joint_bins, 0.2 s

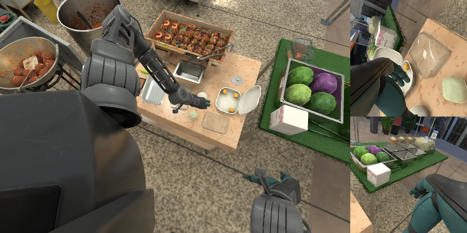R joints 51 27 -63 126 26 -95 84, 452 14 400, 4 28 -96, 100 -6 3, 96, tips 15 -12 123, 21 106 124, 4 106 125, -13 107 122. L joints -31 76 -26 118 156 41 -120, 342 426 117, 21 46 -86, -91 41 -1, 74, tips 15 -2 125, 21 -91 125, 4 -91 125, -13 -92 122. Torso joints 452. Base. Camera 165 56 890, 3 36 -93, 100 -9 0

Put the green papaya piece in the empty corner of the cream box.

128 128 128 128 128 128 128 255 128 128 128 128 128 128 128 128 128 128 128 128 136 108 124 133 136 159 120 197 128 128 128 128 128 128 128 128 128 128 128 128 128 128 128 128
